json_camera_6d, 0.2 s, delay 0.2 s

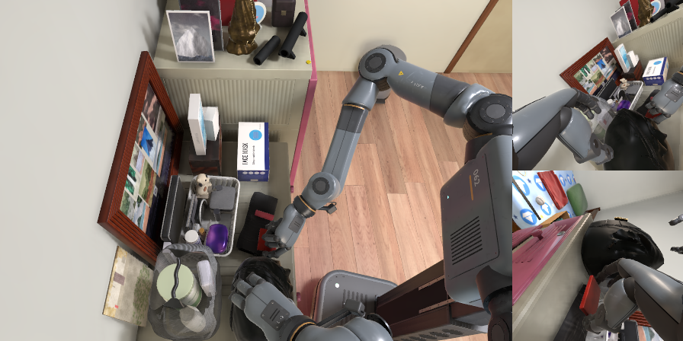R 31 191 942, -67 30 68, -23 79 -57, 38, tips 16 10 124, 27 84 125, 6 45 64, -14 42 56. L 18 251 662, -9 33 94, 77 62 -14, 62, tips 17 -8 124, 27 -86 125, 6 -87 125, -16 -86 121. Camera 2058, 2 -51 -86
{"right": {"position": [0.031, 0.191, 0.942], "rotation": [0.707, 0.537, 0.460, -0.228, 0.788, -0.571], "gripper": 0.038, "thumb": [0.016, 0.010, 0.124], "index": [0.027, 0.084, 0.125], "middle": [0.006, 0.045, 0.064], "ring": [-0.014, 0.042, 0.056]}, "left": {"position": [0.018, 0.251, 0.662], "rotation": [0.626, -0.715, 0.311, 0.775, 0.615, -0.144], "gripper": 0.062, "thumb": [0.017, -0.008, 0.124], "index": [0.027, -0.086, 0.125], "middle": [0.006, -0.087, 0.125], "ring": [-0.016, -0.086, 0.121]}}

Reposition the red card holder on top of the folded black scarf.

{"right": {"position": [-0.012, 0.180, 0.953], "rotation": [0.765, 0.557, 0.323, -0.331, 0.771, -0.544], "gripper": 0.023, "thumb": [0.017, 0.025, 0.123], "index": [0.026, 0.068, 0.124], "middle": [0.006, 0.045, 0.063], "ring": [-0.013, 0.042, 0.057]}, "left": {"position": [0.017, 0.252, 0.662], "rotation": [0.627, -0.715, 0.311, 0.775, 0.615, -0.147], "gripper": 0.062, "thumb": [0.017, -0.007, 0.124], "index": [0.027, -0.086, 0.125], "middle": [0.006, -0.086, 0.125], "ring": [-0.016, -0.087, 0.121]}}
